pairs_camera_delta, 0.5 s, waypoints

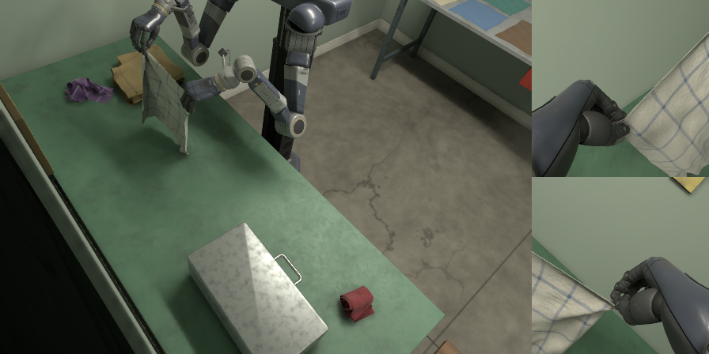R -427 -448 1351, -33 82 47, -43 31 -85, 0, tips 16 50 120, 23 55 124, 3 55 124, -13 52 122, -28 54 110. L -267 -250 1306, -51 48 71, 79 -6 61, 0, tips 14 -42 125, 22 -50 126, 4 -49 125, -13 -47 122, -28 -49 109. Base. Camera 2041, 10 -59 -80

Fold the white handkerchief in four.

R: position x=+7 y=+6 z=+8 rotation rx=+1.3 ry=+1.1 rz=-0.2 thumb thumb_x=+3 thumb_y=+15 thumb_z=-8 index index_x=-3 index_y=-13 index_z=-6 middle middle_x=+1 middle_y=-6 middle_z=-3 ring ring_x=+0 ring_y=+0 ring_z=+0 little little_x=+0 little_y=+0 little_z=+0 | L: position x=+13 y=-10 z=-39 rotation rx=-8.6 ry=+0.3 rz=-1.9 thumb thumb_x=+4 thumb_y=-31 thumb_z=-15 index index_x=-2 index_y=+17 index_z=-8 middle middle_x=+1 middle_y=+9 middle_z=-5 ring ring_x=+0 ring_y=-1 ring_z=+0 little little_x=+0 little_y=+0 little_z=+0 | base forward=+0 left=+0 turn_left=+0.0
